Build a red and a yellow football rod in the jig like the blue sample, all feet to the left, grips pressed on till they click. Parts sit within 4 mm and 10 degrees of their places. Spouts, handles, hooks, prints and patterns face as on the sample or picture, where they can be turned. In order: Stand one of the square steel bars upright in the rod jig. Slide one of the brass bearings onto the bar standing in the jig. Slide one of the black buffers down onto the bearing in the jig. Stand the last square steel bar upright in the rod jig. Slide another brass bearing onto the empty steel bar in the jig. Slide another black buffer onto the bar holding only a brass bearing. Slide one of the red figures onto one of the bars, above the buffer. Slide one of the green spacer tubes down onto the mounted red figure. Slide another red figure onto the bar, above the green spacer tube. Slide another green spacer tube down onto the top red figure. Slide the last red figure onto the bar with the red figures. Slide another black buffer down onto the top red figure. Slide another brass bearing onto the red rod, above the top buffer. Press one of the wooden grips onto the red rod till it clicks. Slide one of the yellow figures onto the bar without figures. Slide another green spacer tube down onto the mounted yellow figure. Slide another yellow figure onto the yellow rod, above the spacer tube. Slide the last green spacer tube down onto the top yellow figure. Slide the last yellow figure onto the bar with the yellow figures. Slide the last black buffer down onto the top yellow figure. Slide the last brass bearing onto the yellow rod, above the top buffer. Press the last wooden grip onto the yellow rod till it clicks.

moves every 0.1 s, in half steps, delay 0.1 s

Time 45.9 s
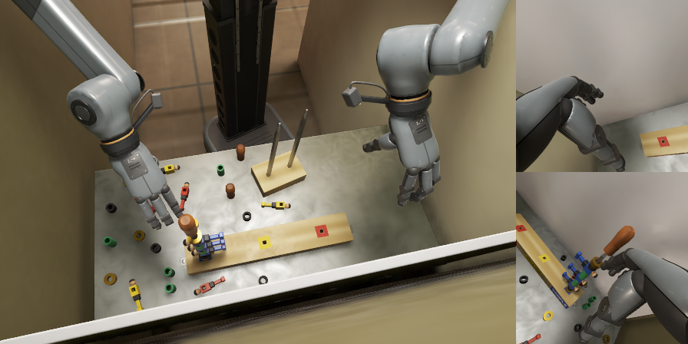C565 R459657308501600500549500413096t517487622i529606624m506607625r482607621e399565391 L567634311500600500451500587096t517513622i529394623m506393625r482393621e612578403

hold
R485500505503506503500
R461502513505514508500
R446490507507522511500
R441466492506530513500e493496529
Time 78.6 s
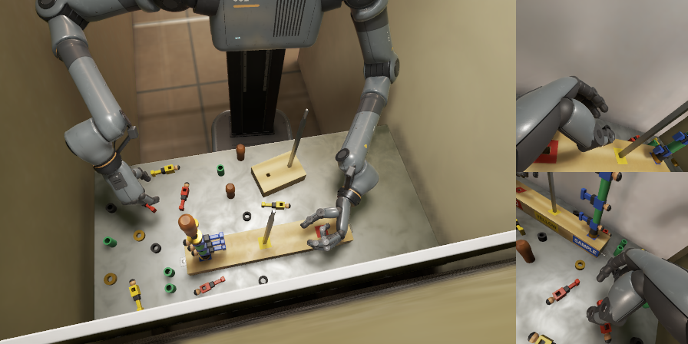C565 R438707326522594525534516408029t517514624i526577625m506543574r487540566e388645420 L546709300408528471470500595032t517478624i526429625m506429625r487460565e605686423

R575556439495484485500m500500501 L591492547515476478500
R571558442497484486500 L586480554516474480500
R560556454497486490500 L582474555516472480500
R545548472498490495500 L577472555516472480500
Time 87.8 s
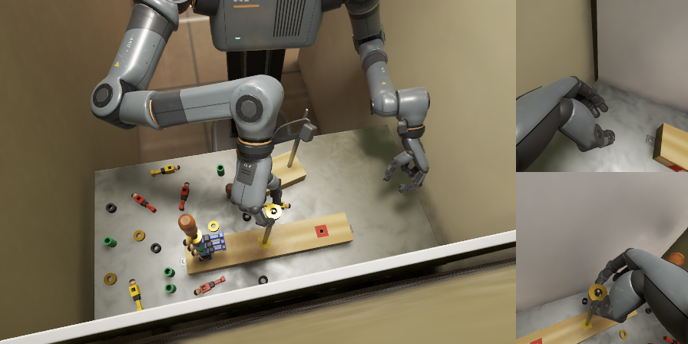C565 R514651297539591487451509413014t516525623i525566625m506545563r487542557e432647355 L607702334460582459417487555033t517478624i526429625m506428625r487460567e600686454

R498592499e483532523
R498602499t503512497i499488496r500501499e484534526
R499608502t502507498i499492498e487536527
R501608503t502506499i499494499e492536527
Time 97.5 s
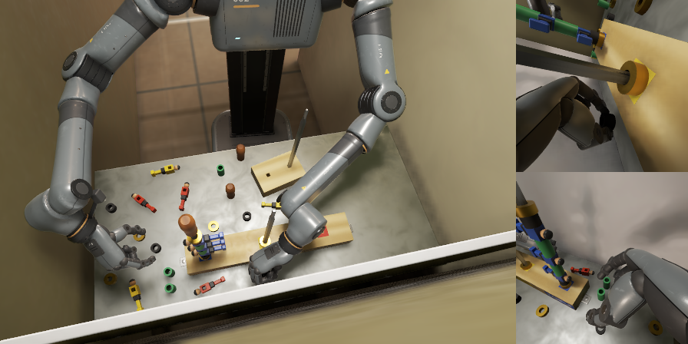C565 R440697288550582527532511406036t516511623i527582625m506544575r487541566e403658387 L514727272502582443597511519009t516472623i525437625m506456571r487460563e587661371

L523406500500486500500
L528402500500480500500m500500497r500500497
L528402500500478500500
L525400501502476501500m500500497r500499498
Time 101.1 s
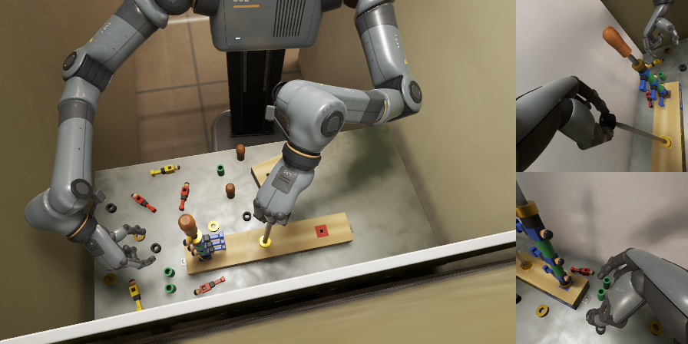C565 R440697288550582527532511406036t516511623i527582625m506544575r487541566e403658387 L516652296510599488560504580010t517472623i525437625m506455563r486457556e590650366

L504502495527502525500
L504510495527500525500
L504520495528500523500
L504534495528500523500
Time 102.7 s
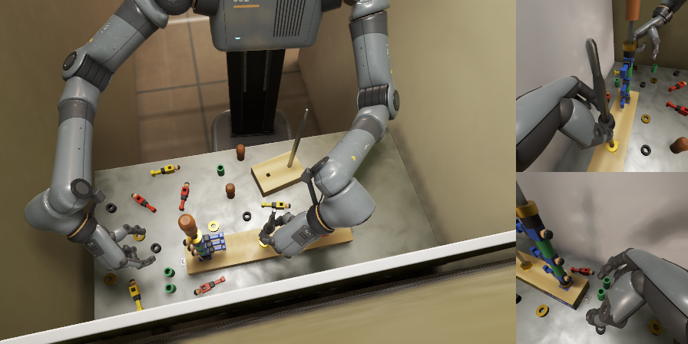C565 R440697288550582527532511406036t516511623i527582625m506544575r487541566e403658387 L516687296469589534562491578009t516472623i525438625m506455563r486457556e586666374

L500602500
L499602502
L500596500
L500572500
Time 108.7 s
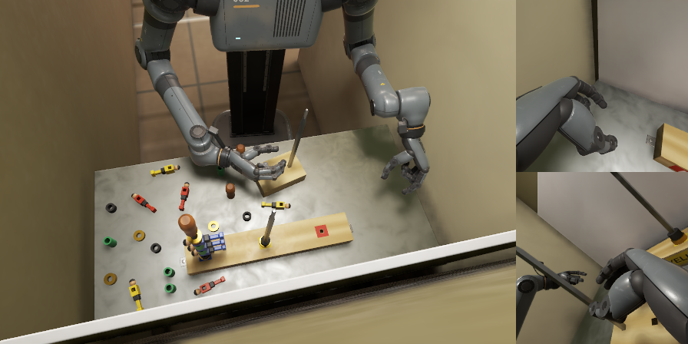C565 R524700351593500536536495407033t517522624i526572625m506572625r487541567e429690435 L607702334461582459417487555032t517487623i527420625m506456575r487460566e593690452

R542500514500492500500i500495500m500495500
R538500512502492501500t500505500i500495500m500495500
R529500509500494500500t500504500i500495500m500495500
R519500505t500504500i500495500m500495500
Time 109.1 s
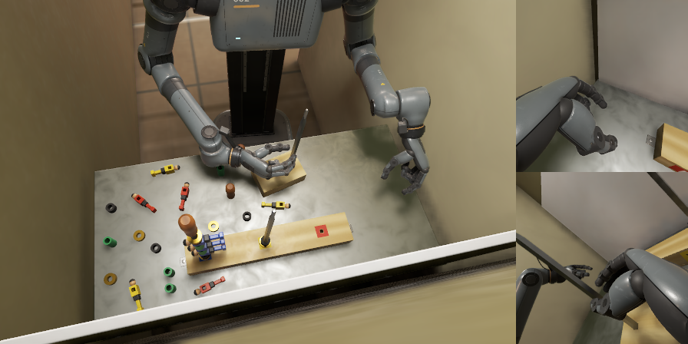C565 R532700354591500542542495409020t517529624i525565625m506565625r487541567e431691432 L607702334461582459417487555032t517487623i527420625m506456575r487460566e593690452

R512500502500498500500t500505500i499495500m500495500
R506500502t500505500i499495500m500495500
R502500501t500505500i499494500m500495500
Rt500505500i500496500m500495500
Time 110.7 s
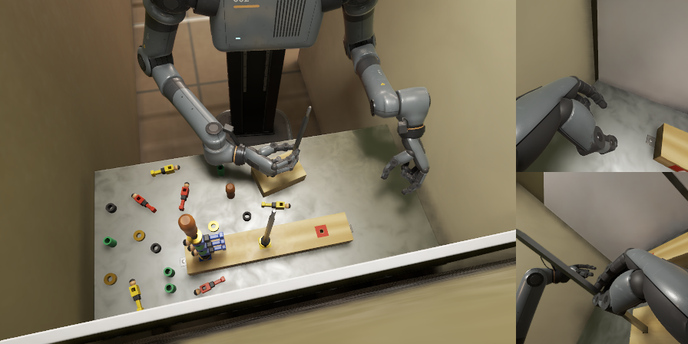C565 R535696355590500543543495410004t516536624i524557625m506556624r487541560e431691430 L607702334461582459417487555032t517487623i527420625m506456575r487460566e593690452

R500450500
R500450500
R500466500e486494491
Rt504522492r500501499
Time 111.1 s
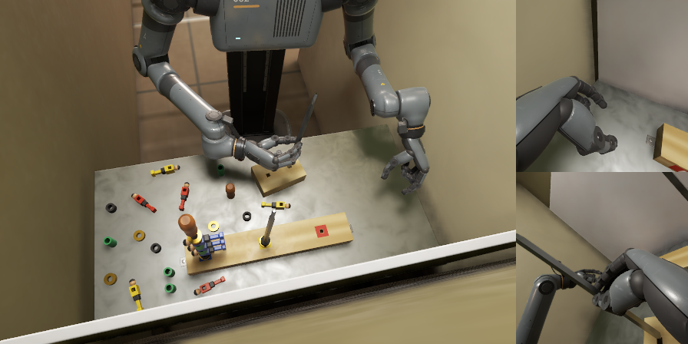C565 R535686355590500543543495410004t517536623i524557625m506556624r487542557e428690429 L607702334461582459417487555032t517487623i527420625m506456575r487460566e593690452

hold
hold
R511490476499502502500
R522480448499506504500
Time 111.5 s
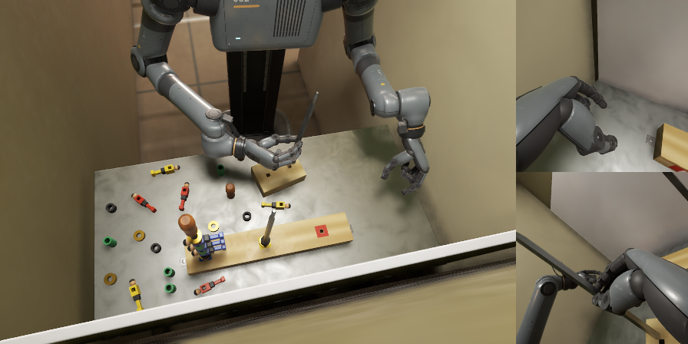C565 R535685355590500543543495410004t517536624i524557625m506556624r486543557e427690428 L607702334461582459417487555032t517487623i527420625m506456575r487460566e593690452

R531482424499508502500
R538492412500510500500
R541496409501518496500
R543498409502522494500
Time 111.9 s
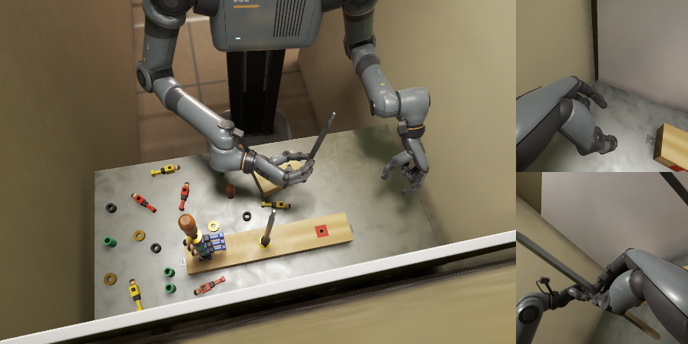C565 R542682338593501537537495407004t517536624i524557625m506556624r486543557e433692415 L607702334461582459417487555032t517487623i527420625m506456575r487460566e593690452

R540500411502524494500
R537504407502522494500
R534510406501518496500
R528514408500516500500e533484431
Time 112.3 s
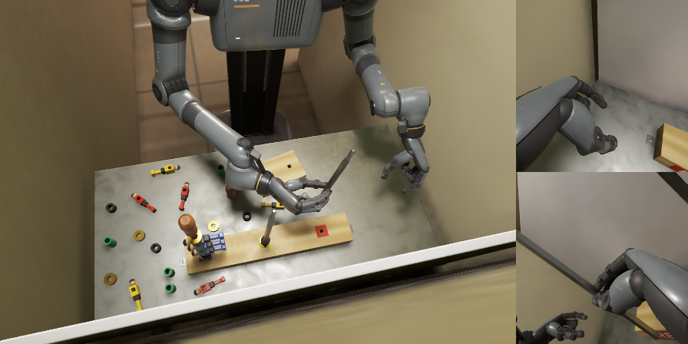C565 R551683317597496522522495403004t517536624i524557625m506556624r486543556e445693405 L607702334461582459417487555032t517487623i527420625m506456575r487460566e593690452

R521516429499512502500e516482442
R511518455499510502500e515490467
R505512481
hold
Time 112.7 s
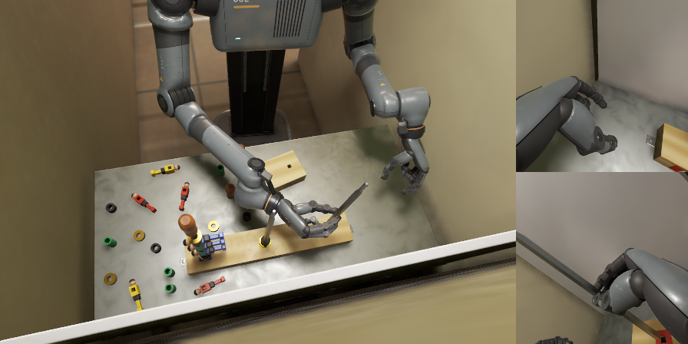C565 R555686304599496515515495401004t517536624i524557625m506556624r486543556e451691393 L607702334461582459417487555032t517487623i527420625m506456575r487460566e593690452

hold
hold
R497508501
R497514501e491496495
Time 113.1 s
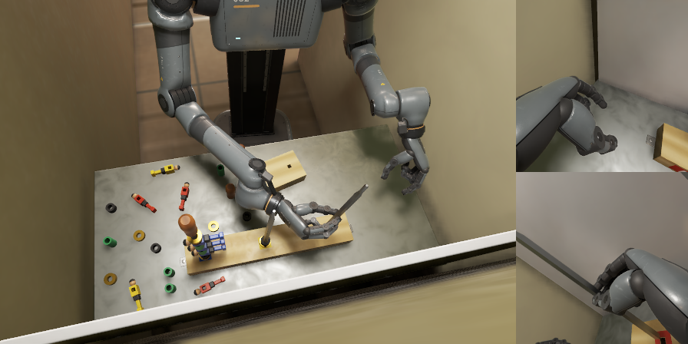C565 R555686304599496514514495401004t517536624i524557625m506556624r486543556e451691393 L607702334461582459417487555032t517487623i527420625m506456575r487460566e593690452

R497512501e486494491
R498506499e489494489
R500506500e496498494
R500506500
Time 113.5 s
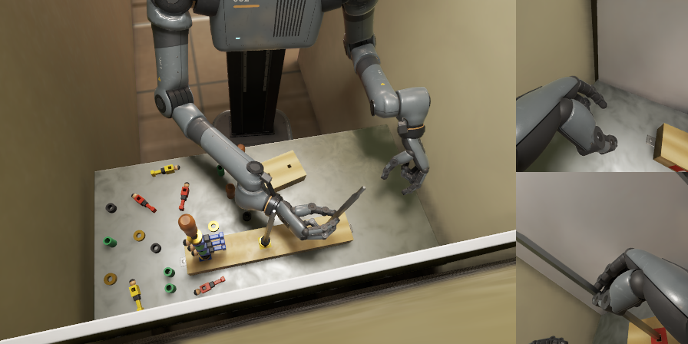C565 R555689304599496514514495401004t517536624i524557625m506556624r486543556e449690392 L607702334461582459417487555032t517487623i527420625m506456575r487460566e593690452

R499508502
R499508502
R500506500
hold
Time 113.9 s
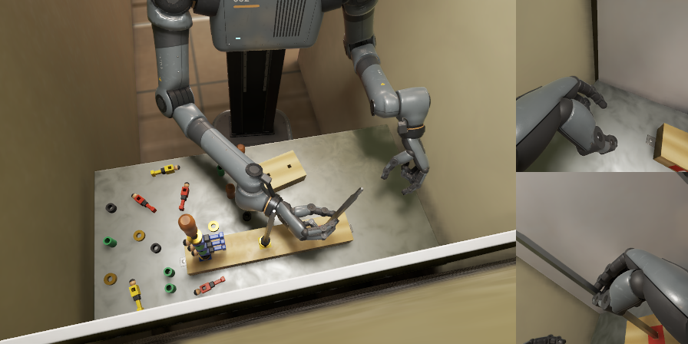C565 R555691304599496514514495401004t517536624i524557625m506556624r486543556e450690392 L607702334461582459417487555032t517487623i527420625m506456575r487460566e593690452

hold
hold
R499516502e503500499
R500532500500498500500e507500498
R500538500501498498500e516504504
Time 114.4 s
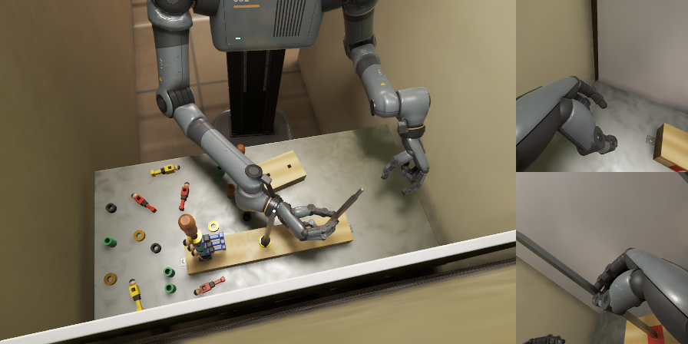C565 R555692304599496514514495401004t517536624i524557625m506556624r486543556e450690392 L607702334461582459417487555032t517487623i527420625m506456575r487460566e593690452

R500532500e521504508
R499524502
R499514502
hold
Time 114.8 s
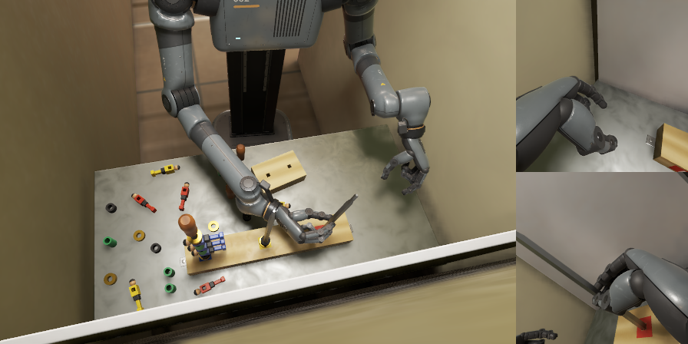C565 R555699304599495515515495401004t517536624i524557625m506556624r486543556e454691393 L607702334461582459417487555032t517487623i527420625m506456575r487460566e593690452

R500502500
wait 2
Rt502511497i499494498m500495498
Rt499500500i500499500m500499500
Rt500499500i500501500m500501500
Rt500499500i500502500m500502500
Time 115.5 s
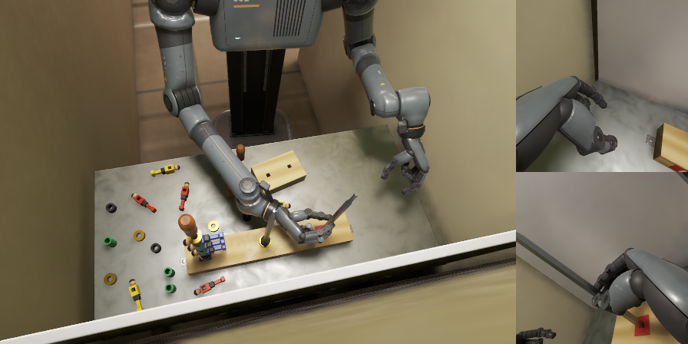C565 R555700304599495515515495401006t517534624i524558625m506557625r486543556e455691393 L607702334461582459417487555032t517487623i527420625m506456575r487460566e593690452

Rt500499499i500502499m500502499
Rt500498500i500503500m500503500
Rt500492500i501508500m500508500r500499504
Rt500488500i501512500m500512500r500498506
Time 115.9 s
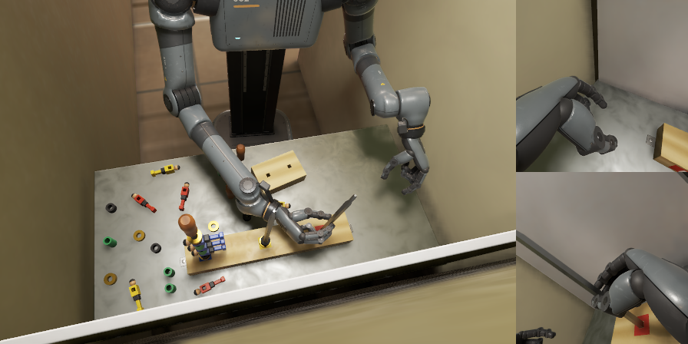C565 R555700304599496515515495401011t517533624i525560625m506560625r486543557e455691394 L607702334461582459417487555032t517487623i527420625m506456575r487460566e593690452

Rt500490500r500497507
Rm500506500r500499505
Rr500500504
hold
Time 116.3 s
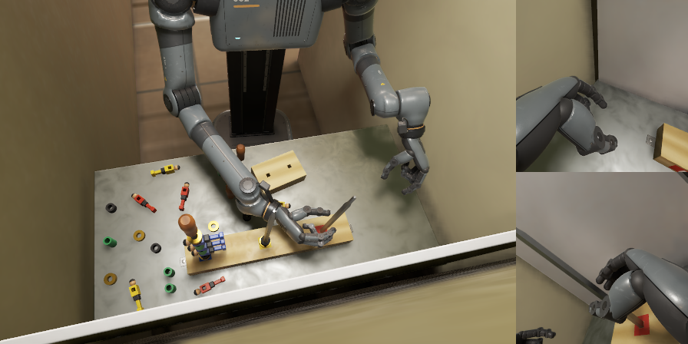C565 R555700304599496515515495401033t517522624i526571625m506571625r487540564e455691394 L607702334461582459417487555032t517487623i527420625m506456575r487460566e593690452

Rr500500502
hold
R494498500t500501500
R482494497e477496493
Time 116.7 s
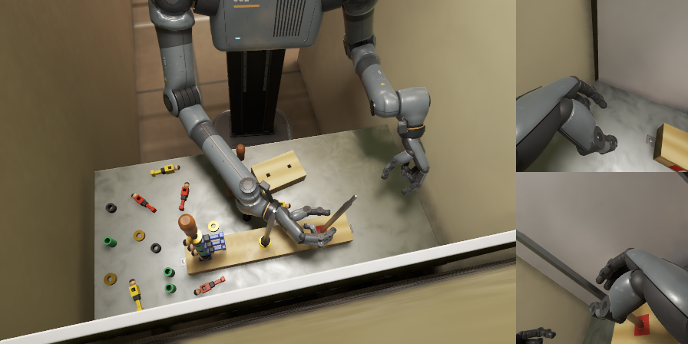C565 R555700304599496515515495401034t517521624i526572625m506571625r487540566e455691394 L607702334461582459417487555032t517487623i527420625m506456575r487460566e593690452

R471498502500498506500
R466508515501498515500
R473510520501498515500
R487506512501498509500
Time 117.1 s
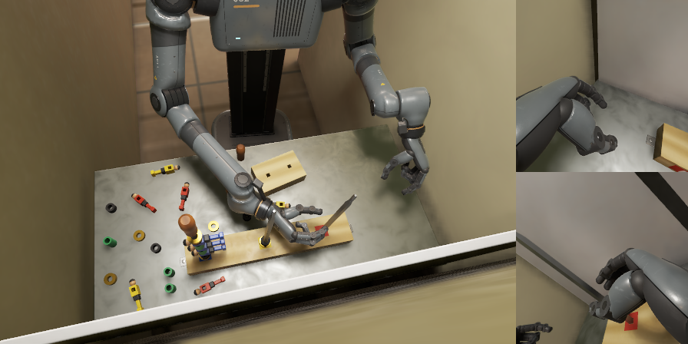C565 R549701305599502516516496401033t517522624i526572625m506571625r487540566e446690392 L607702334460582459417487555032t517487623i527420625m506456575r487460566e593690452

hold
hold
hold
Rt500499500i500502501
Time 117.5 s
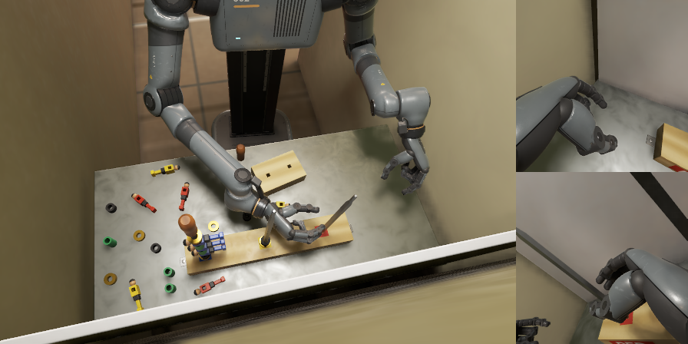C565 R548701306598505517517497401033t517522624i526572625m506571625r487540566e442688392 L607702334460582459417487555032t517487623i527420625m506456575r487460566e593690452

Rt500491501i501510502m500491495
Rt500479501i502522502m500478479
Rt500470499i503528499m500474460
Rt500473497i502523497m500482461
hold
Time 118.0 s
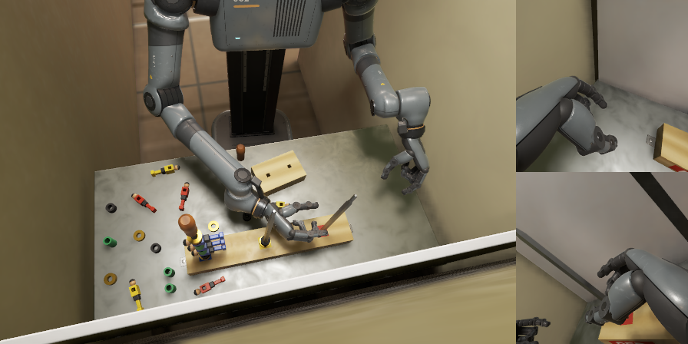C565 R548701306598505517517497401051t517504625i528593627m506550604r487540566e442688392 L607702334461582459417487555032t517487623i527420625m506456575r487460566e593690452

Rm500500488
Rm500500494
hold
R492508510500498506500t500504502i500495501
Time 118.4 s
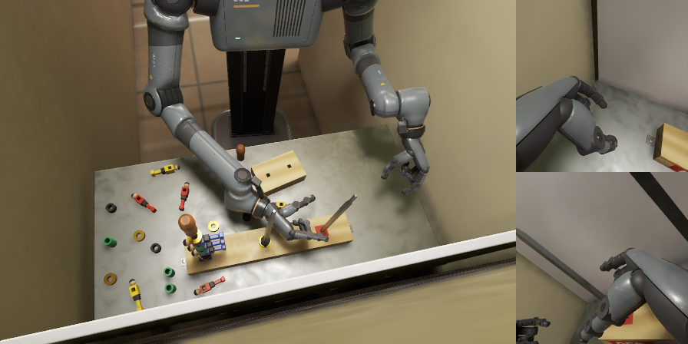C565 R548701306598505517517497401069t517488622i529603624m506544577r487540566e442688392 L607702334461582459417487555032t517487623i527420625m506456575r487460566e593690452

R477524528500494517500t500510502i499489501
R459534540499490525500t500512501i499490500
R451538544499490530500t500512501i499492499
R443536543499496532500i499493499
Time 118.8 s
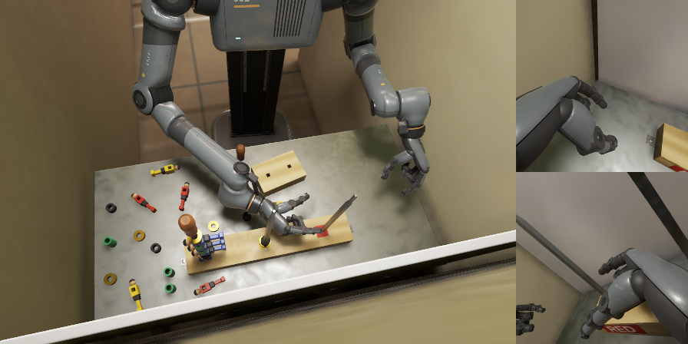C565 R544706311597515520521499402057t517495623i528593626m506543575r487540566e433685391 L607702334460582459417487555032t517487623i527420625m506456575r487460566e593690452

R433528536499502532500i499491500
R425514527500510528500t500503498i500496500
R418502512503520527500t500507499i500496500
R416494500503526525500t500503500i500496500m500500499
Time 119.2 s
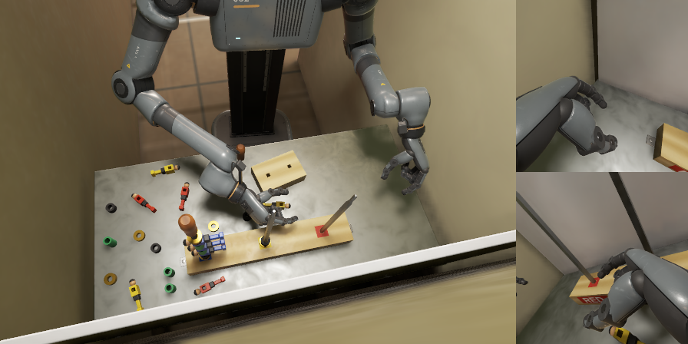C565 R529713319591537519519503402044t517504624i527584625m506543575r487540566e421683400 L607702334460582459417487555032t517487623i527420625m506456575r487460566e593690452

R420488491502530522500t499500500i500499500m500501500
R422488485503532520500t500503500i500499500
R425490484503532520500t500508500i499493499m500500499r500500499
R428494486505530521500t500499500i500500499m500499500r500500501
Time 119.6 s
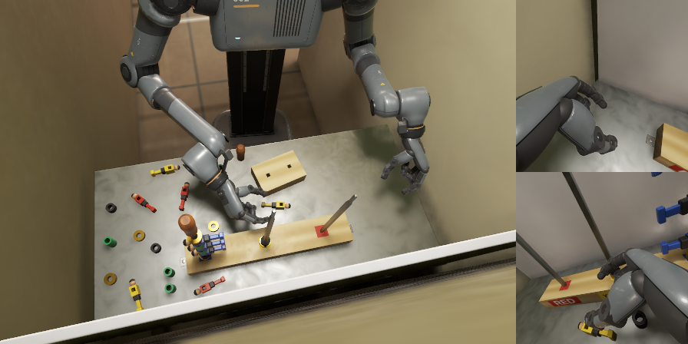C565 R512711317585552501497507400039t517507624i527582625m506544575r487540566e423688417 L607702334460582459417487555032t517487623i527420625m506456575r487460566e593690452

R430500486507528522500t500499500i500500499m500499500
R432506487508526524500t500499500i501504501m500500501r500500501
R434512488509524527500i500502501
R437518491510522530500
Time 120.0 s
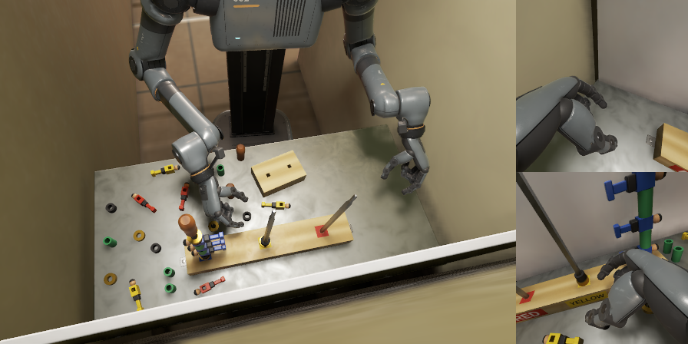C565 R496712314574566487475509404037t517509624i527581624m506543575r487540567e426690425 L607702334461582459417487555032t517487623i527420625m506456575r487460566e593690452

R441522492510520530500
R445526494512518530500
R446532495514516531500
R452536497513514528500
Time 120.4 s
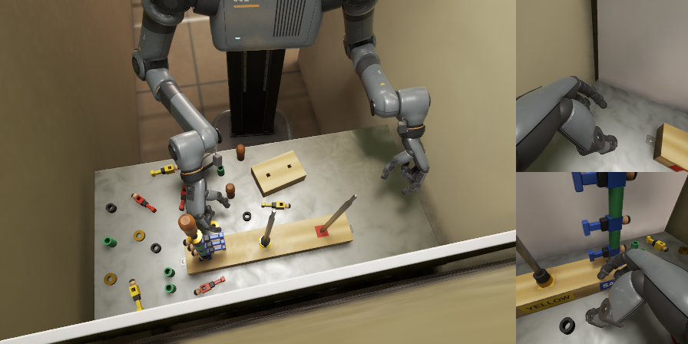C565 R482717312556581483459509409036t517510624i527582625m506544575r487540567e428690424 L607702334461582459417487555032t517487623i527420625m506456575r487460566e593690452

R465536497510510523500
R479530499509506516500e497500484
R492516499
R498504499501500503500
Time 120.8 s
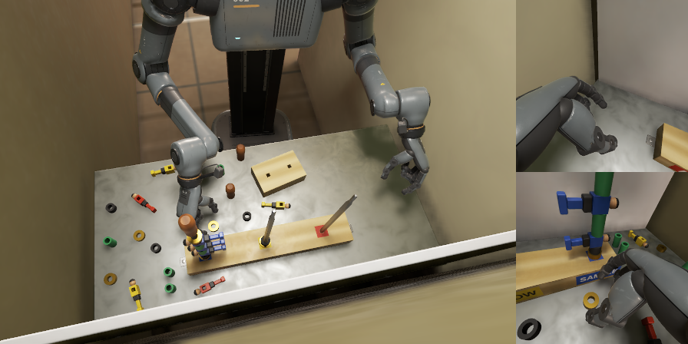C565 R474724311540591486450508414036t517510624i527582625m506544575r487540567e428691421 L607702334461582459417487555032t517487623i527420625m506456575r487460566e593690452

hold
hold
R508514497t500504500i500496500
R513530494
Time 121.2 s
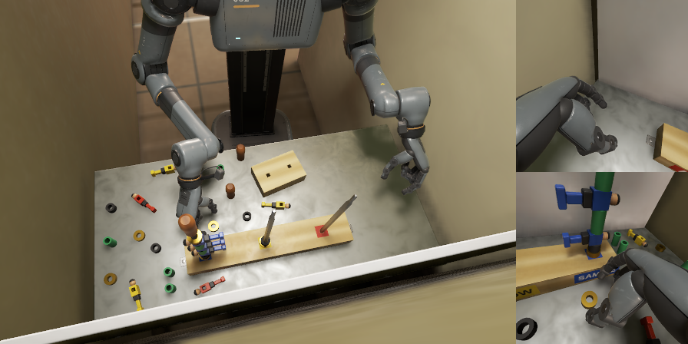C565 R473725311539591486450508414036t517510624i527582625m506544575r487540567e428690421 L607702334461582459417487555032t517487623i527420625m506456575r487460566e593690452

R512534496i500495500
R507530498t500503500i500495500
R504524500t500503500i500494500
R502520501t500503500i500494500
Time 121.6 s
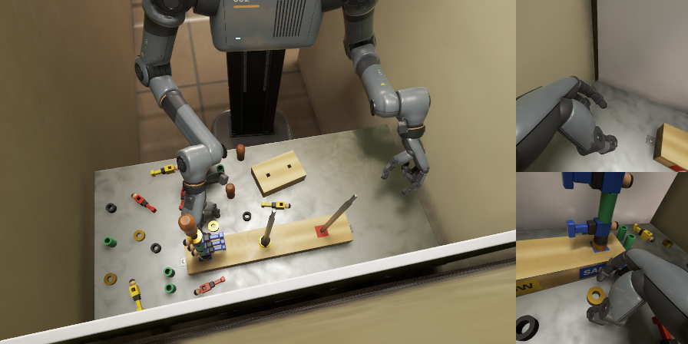C565 R476732310539591486450508414029t517515624i526576625m506544575r487540567e430691420 L607702334461582459417487555032t517487623i527420625m506456575r487460566e593690452

R500512500t500504500i500494500
R500506500t500504500i500494500
Rt499504500i499493500
Rt499505500i499493500
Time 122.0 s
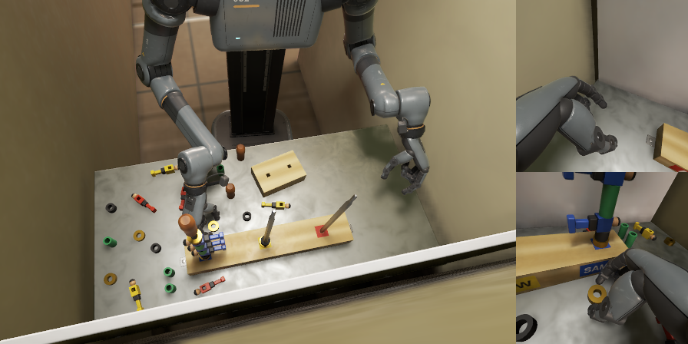C565 R476734310539591486450508414021t517519624i526570625m506544575r487540567e431692421 L607702334461582459417487555032t517487623i527420625m506456575r487460566e593690452

Rt500505500i499493500
Rt500505500i499492499
Rt501501500i500496499
R499498502t501507498i499491497m500500499r500500499
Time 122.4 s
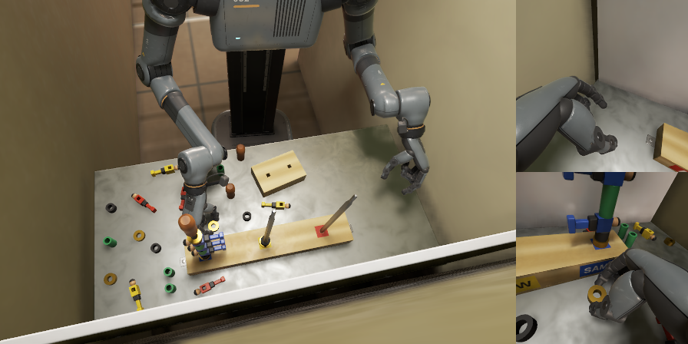C565 R476734310539591486450508414015t516522624i525565626m506544575r487540567e431692421 L607702334461582459417487555032t517487623i527420625m506456575r487460566e593690452

R499490502t501513497i499486495m500500497r500500497
R500476500t501515496i499486495
R502462501t501510498i499491497m500500497r500500497
R514448503499494502500t502508499i499493498m500500497r500500497e490494488
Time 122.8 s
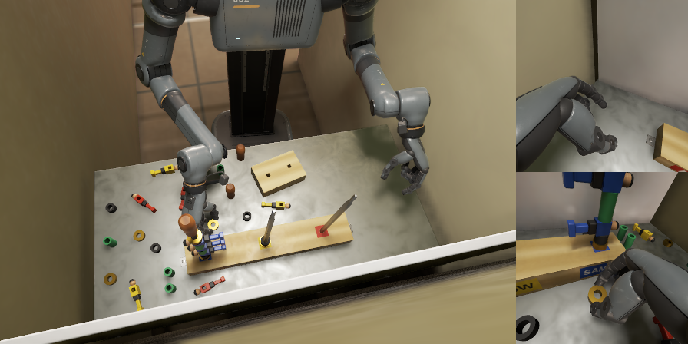C565 R476731310539591486450508414014t515523623i525563625m506544573r487540565e431692420 L607702334461582459417487555032t517487623i527420625m506456575r487460566e593690452

R530440505501486503500t503509498i499491497m500500497r500500497e489494479
R549432506501484503500t503511498i499489497m500500497r500500497e499496470
R565426510501484503500t503513497i499488496m500500497r500500497e508500462
R572428512501484503500t502514497i499486495m500500497
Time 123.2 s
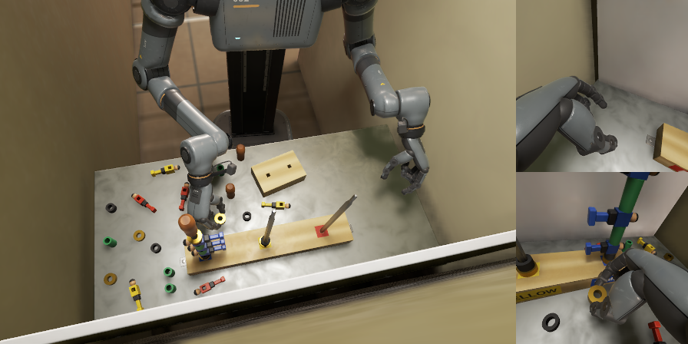C565 R484717312538592490458508410014t516523623i525563625m506544569r487540561e430691416 L607702334461582459417487555032t517487623i527420625m506456575r487460566e593690452

R577432512501486503500t503516497i499485495m500500497r500501497
R579434511500488500500i499484494m500500497
R581438512501492498500t503516496m500500497
R582440510500494496500m500501498r500501499
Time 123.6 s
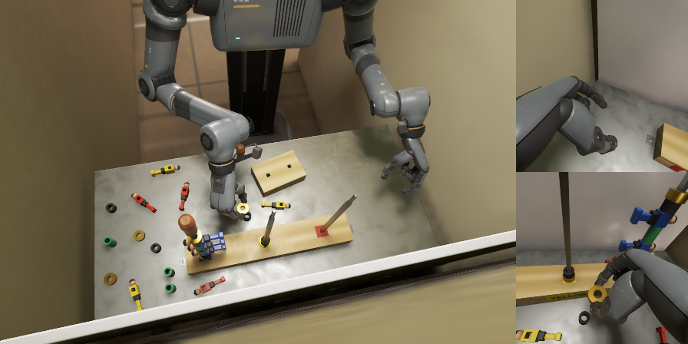C565 R500703315538592494467507406014t516523623i525563625m506544565r487541558e435692407 L607702334461582459417487555032t517487623i527420625m506456575r487460566e593690452

R583438506500494494500e550498448
R578434498500494494500e551492440
R572428491500494496500e556486438
R568424485500492496500e544472425
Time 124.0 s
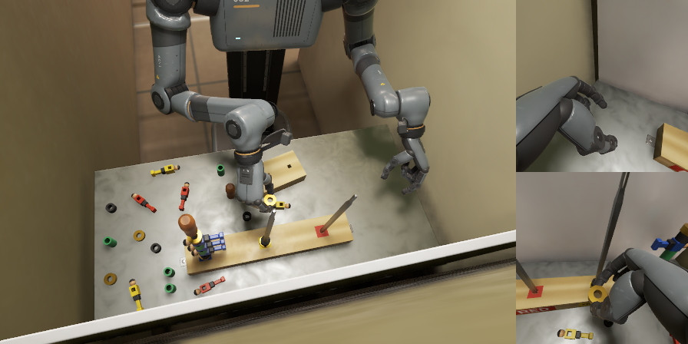C565 R518689316542591495471509405014t515523623i525563625m506545564r487542557e446691396 L607702334461582459417487555032t517487623i527420625m506456575r487460566e593690452

R563422481501488498500e530458415
R556418476500486500500e523448410
R553414473500486500500e524440413
R551414472500486500500e521432416
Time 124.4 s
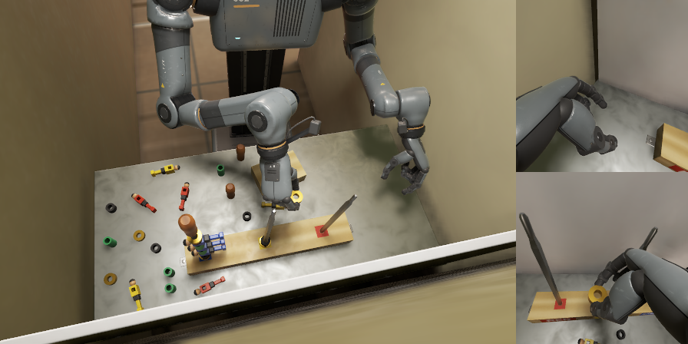C565 R531672312542591499480509403014t515523623i525563625m506545564r487542557e454683378 L607702334461582459417487555032t517487623i527420625m506456575r487460566e593690452

R551414472500484500500e524426421
R550412470500482500500e530426432
R548416469500482500500e523420438
R542430475497484501500e520428452
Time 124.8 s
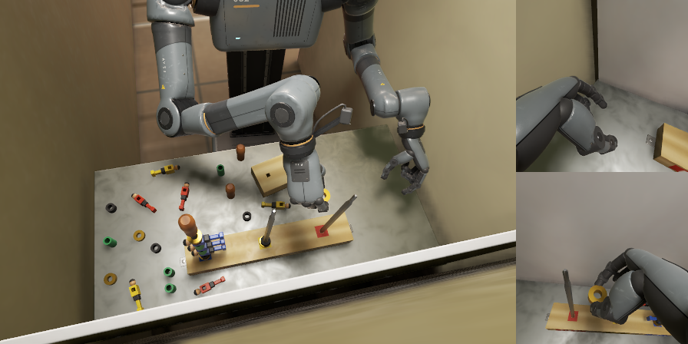C565 R542653306542591505492509401014t515523623i525563625m506545564r487542557e460667362 L607702334461582459417487555032t517487623i527420625m506456575r487460566e593690452

R532448482497486501500e520450469
R518472492500490500500
R505490498
R500498500
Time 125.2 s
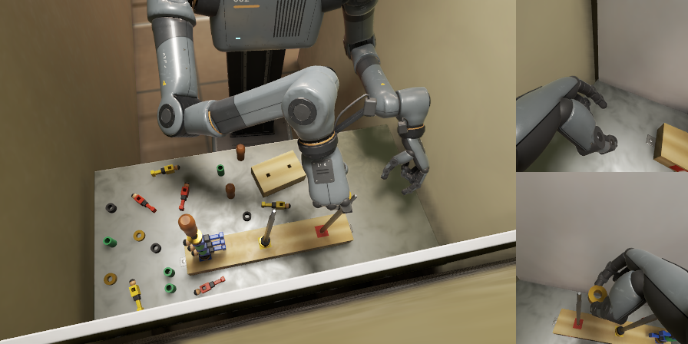C565 R548644303540591508501509400014t515523623i525563625m506545564r487542557e465656354 L607702334460582459417487555032t517487623i527420625m506456575r487460566e593690452

hold
R504500501
R526502504e501482492
R547502505e509470486
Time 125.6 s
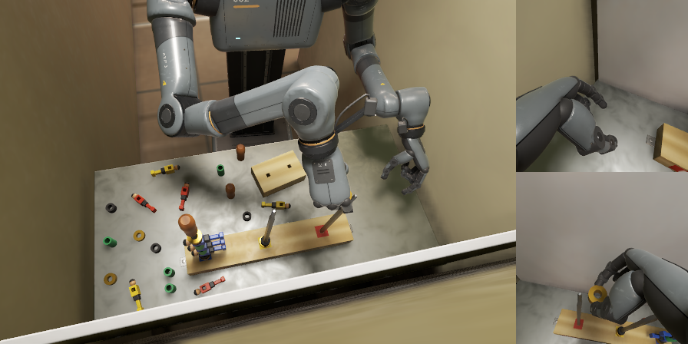C565 R549644303540591508500509400014t515523623i525563625m506545564r487542557e465656354 L607702334461582459417487555032t517487623i527420625m506456575r487460566e593690452

R539502504
R520506503t505517497i499485495r500501499
R506512500
R500518500
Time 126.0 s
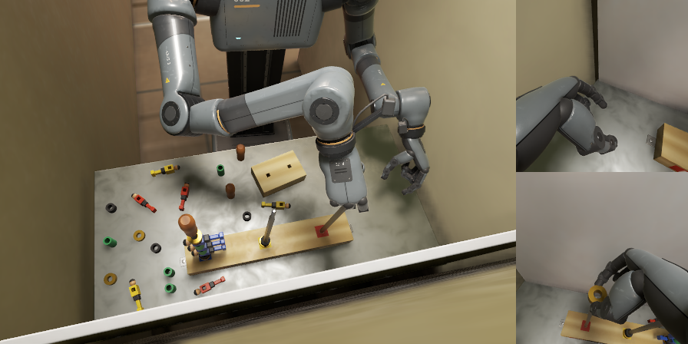C565 R556645304540591508500509400014t516523623i525563625m506545564r486543557e467652352 L607702334460582459417487555032t517487623i527420625m506456575r487460566e593690452

R499528502
R499538502
R500556500t502516496
R500576500
